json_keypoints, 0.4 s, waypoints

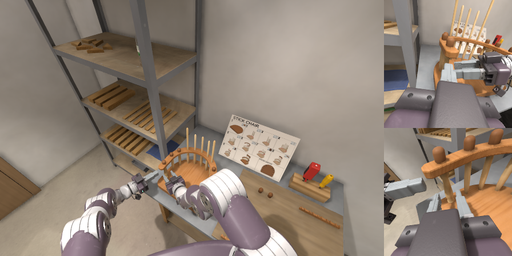R 575 -1 889, 89 31 -34, 33 -94 0, 38. L 582 66 920, 45 -89 -5, -89 -45 -1, 0. Base. Camera 25 -17 1772, 71 -16 -69, -22 -98 0
{"right": {"points": [468.5, -38.6, 929.5, 565.4, 26.5, 889.2, 584.7, -28.2, 889.2]}, "left": {"points": [527.9, 172.7, 925.9, 573.5, 61.4, 920.0, 591.3, 70.5, 920.1]}, "base": [0.0, 0.0, 0.000]}

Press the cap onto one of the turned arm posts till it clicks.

{"right": {"points": [479.3, -35.8, 929.3, 575.7, 29.4, 888.1, 595.2, -25.2, 888.2]}, "left": {"points": [526.5, 172.2, 928.5, 573.7, 61.6, 922.8, 591.4, 71.0, 922.8]}, "base": [0.4, -0.5, 0.001]}
